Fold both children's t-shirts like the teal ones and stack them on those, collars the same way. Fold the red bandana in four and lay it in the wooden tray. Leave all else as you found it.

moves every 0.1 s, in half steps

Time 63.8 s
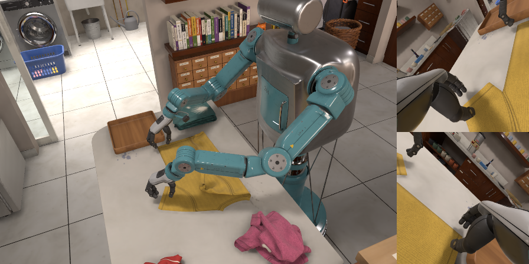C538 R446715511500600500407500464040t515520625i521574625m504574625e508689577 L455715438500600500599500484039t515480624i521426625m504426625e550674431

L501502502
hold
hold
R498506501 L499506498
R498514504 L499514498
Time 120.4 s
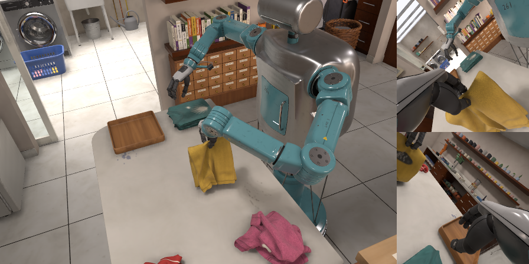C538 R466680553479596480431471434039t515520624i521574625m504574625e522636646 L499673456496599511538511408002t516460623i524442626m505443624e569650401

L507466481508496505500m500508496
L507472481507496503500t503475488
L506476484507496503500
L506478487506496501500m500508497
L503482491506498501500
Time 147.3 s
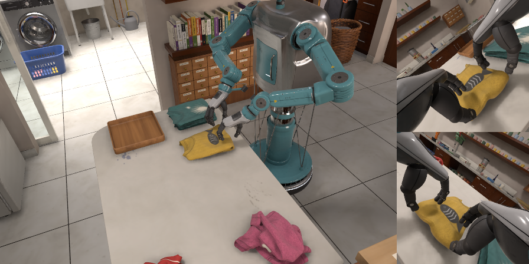C538 R510709537503598480416492446047t515516624i521578625m504578625e518660633 L520710511487598513598511518047t515484625i521422625m504422625e620647497

R503508491 L501502487505504497500
R501506494 L501502490504502499500
R502504496502500499500 L500502493504502499500
R502502496
hold
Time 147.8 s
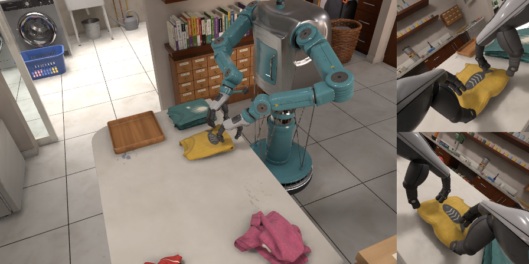C538 R511710536503598481416492446047t515516624i521578625m504578625e521660631 L520710509489598517598508516047t515484625i521422625m504422625e619647497

hold
hold
R502506503 L504504499
R503510505 L509510499
R507516507 L511516498
R507520507 L509518499
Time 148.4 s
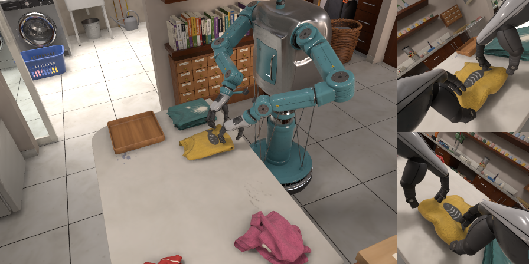C538 R511712537503598481416492447047t515516624i521578625m504578625e520661632 L522712509489598517598508516047t515484625i521422625m504422625e620647497

R505522504 L506522498
R501522502 L504524499
R502524499 L500524500
R500524500 L500524500
R500520500 L500522500
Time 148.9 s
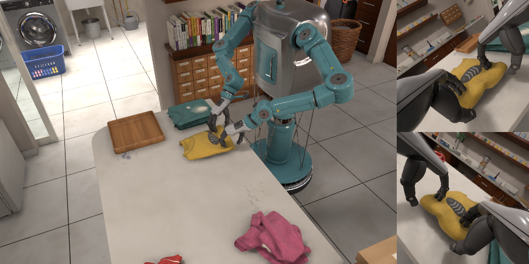C538 R512718537503598481416492447047t515516624i521578625m504578625e522664632 L523718509489598517598508516047t515484625i521422625m504422625e620649497

R500514500 L500516500
R500508500
hold
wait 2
L500502500
R500502500
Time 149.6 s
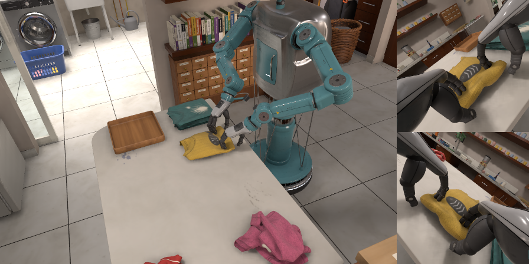C538 R512720537503598481416492446047t515516624i521578625m504578625e523665632 L523720509489598517598508516047t515484625i521422625m504422625e619650497

R500504500 L500504500
R502506499 L500504500
R501506497m499500501 L500504500i500501501m501500500
L498504501
R500504500
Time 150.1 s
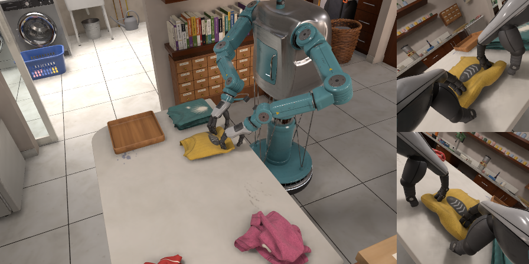C538 R512721537503598481416492447047t515516624i521578625m503577625e523665632 L522721509489598517598509516046t515484625i521423626m505423625e619650497

L500504500m500499500
R500506500
Rm501500500 L500506500i500500499
hold
Rm501501500 Lm499499500
R500506500499500498500m500501501
Li499499500
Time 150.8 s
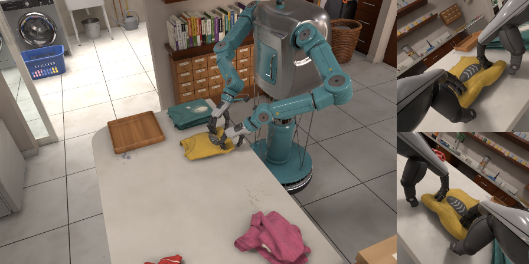C538 R512721537503598480416492447047t515516624i521578625m504577625e523666632 L522721509489598517598509516046t515484625i521423625m504422625e619650498

hold
Lm500499501
Rt500502500i500499500m500499500 Lt500498499i501500500
R499506498t501507499i500496499m500498499 Lt500492499i500504500m500501500
Rt500502500i500499500m500499500 Lt500498499i500501500m500500501
Rt500507499i500496499m500498500 L498506501t500493499i500504500m500502500
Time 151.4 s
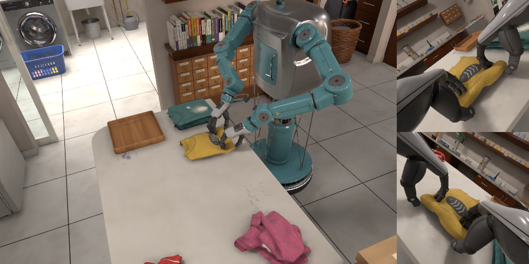C538 R512721537503598480416491447041t515520624i521576625m504576624e523666632 L522721509488598517598509516041t515480624i521424625m504423625e619650498

Rt500499500i500501500m500501501 Lt500500501i500502500
Rt500506500i500496500m500499501 Lt500499500
R499506498t500498501i500499501 L500504500t501492499i500506499m500503500
Rt500502500m500500501 L500506500t500500501i501500500m500499500
Rt501513498i500492499m500496500 Lt500495499i500504499m500502500
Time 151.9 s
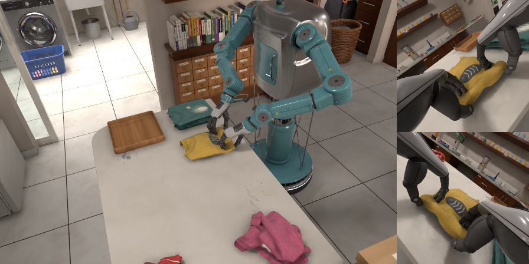C538 R511721537503598480416491447037t515523624i521574626m504575624e523666632 L522721509488598517598509516034t516475624i521427625m504425624e619651498

Rt502523494i499485497m500493499 L500506500t499504501i500500501m500501501
Rm500492499 Lt500499500m500499501
Rt500508498i500493499 L500506500t500494499i500503500m500501500
Rt499498501i500499500 Lt501487497i500507498m500503499
R500506500t499494502i500501500m500498501 Lt500504500i500501500m500503501
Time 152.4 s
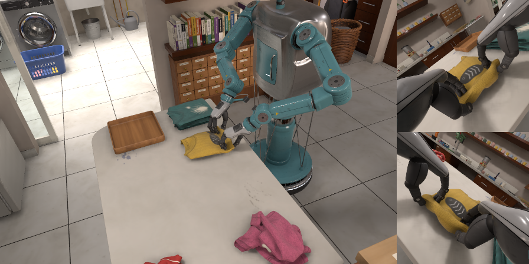C538 R511721536503598480416491446011t516539621i521563624m504568623e523666632 L522721509488598517598509516023t516468623i521431624m504427624e618651498

Rt499495502i500501500m500499501 Lt500506501i500501500m500503501
R500506500t499492502i500503501m500500501 L500506500t499506502i500497501m500500501
Rt499490502i501505501m500501501 Lt500495500i500501500
Rt499490501i501506501 Lt501488498i500505499m500501500
R500508500t500493501m500502502 Lt501487497i500507499m500503500
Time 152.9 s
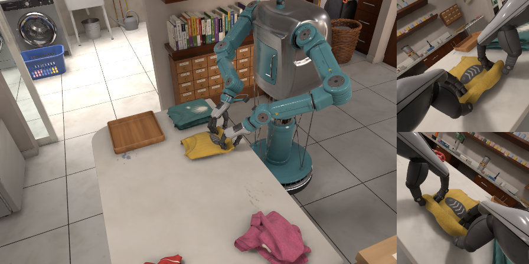C538 R511721536503598480416491447027t515526624i521568625m504568624e524665632 L522721509488598516598509516022t516467623i521432625m504428625e618651498

Ri500504501 Lt500494498i500505499
R500506500t500501500i500502500m500502501 Lt500496499i500504499m500503500
Rt501508499i500498500m500500501
R497508499t501514497i500493499m500498500 L500506500t500500501i500502500
Rt502518495i499489497m500496499 Li500501500
R500506500t502521493i499486496m500494499 L500508500t500497499i500504499m500502500
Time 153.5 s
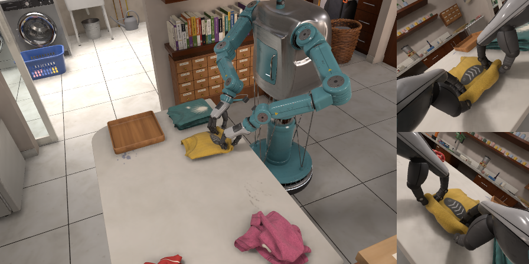C538 R511721536503598480416491447013t516537622i521563624m504566623e524665632 L521721509488598517598509516015t516463623i521435624m504431624e618651498

R500506500t501514495i499490497 Lt500494498i500505499m500503500
Rt501514495i500489497m500494499 L500506500t501488496i499509498m500505499
R499506498m500494499 Lt501486495i499511497m500506499
Rt502516493i500487495m500493498 Lt502482492i499514495m500508498
Ri499486495m500493499 L500508500t502482492i500514495m500508498
